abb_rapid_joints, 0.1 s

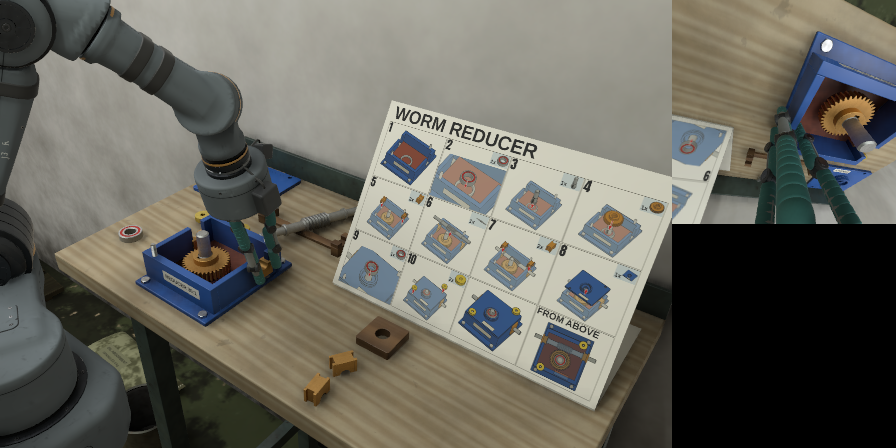R joints -65 95 13 119 -2 44 71, 446 -9 40, 22 -1 -98, -85 49 -19, 29. Torso joints 657. Camera -104 -605 629, 65 53 -54, 62 -78 -1
MoveAbsJ [-64.9,95.2,12.9,118.5,-1.9,44.1,70.9], vmax, fine, tool0;
g_MoveTo 28.5;
Set_torso [656.6];

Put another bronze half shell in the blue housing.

MoveAbsJ [-65.2,95.4,14.0,119.3,-0.9,42.0,71.1], vmax, fine, tool0;
g_MoveTo 17.8;
